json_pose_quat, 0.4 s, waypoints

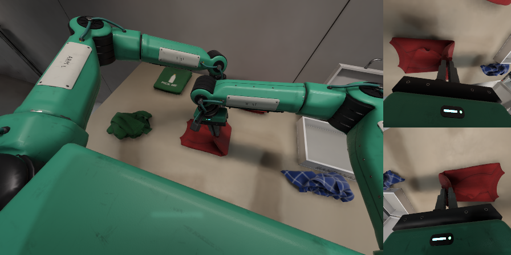R 464 49 961, 1 -29 -96, 0 96 -29, 7. L 600 56 961, -9 -30 -95, 2 -95 30, 7. Base. Head 20 55. Camera 124 26 1468, 53 20 -82, 34 -94 0
{"right": {"position": [0.464, 0.049, 0.961], "rotation": [0.004, -0.003, 0.989, -0.146], "gripper": 0.007}, "left": {"position": [0.600, 0.056, 0.961], "rotation": [0.150, 0.987, 0.005, -0.047], "gripper": 0.007}, "base": [0.000, 0.000, 0.000], "head": [0.350, 0.961]}

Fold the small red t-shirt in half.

{"right": {"position": [0.461, 0.106, 0.940], "rotation": [0.005, -0.007, 0.985, -0.173], "gripper": 0.002}, "left": {"position": [0.597, 0.113, 0.940], "rotation": [0.178, 0.982, 0.006, -0.060]}}
